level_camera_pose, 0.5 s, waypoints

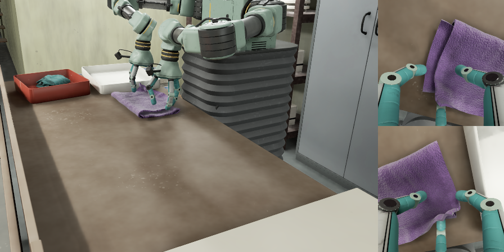R -190 401 1409, -11 99 -6, 34 10 93, 58, tips 0 -37 147, 33 19 147, -32 19 146. L -76 400 1218, -11 99 -7, -98 -10 18, 58, tips 0 37 146, 32 -19 146, -32 -18 147. Base. Camera 440, 1 37 93, 100 -2 0
R453600602489599494534510593058t500500500i500500500m500500500 L481600555489599493402490518058t500500500i500500500m500500500 B500500500

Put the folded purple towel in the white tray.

R452600603516598509534486593061t500498500i501500500m499500500 L482600553516598509403514518060t500502500i501500500m499500500
